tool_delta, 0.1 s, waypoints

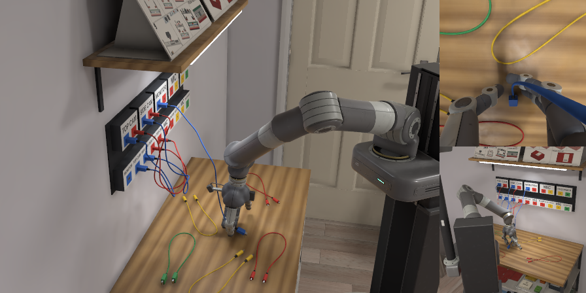R 54 1042 1563, -6 100 1, 25 0 97, 35, tips 0 -30 176, 30 -4 167, 0 28 178, -30 124 157. Base. Camera 1852, 0 42 91, 100 -1 0

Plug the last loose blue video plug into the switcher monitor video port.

R492499500500500499499t500500500i500500501m500500500r500500500 B500500500
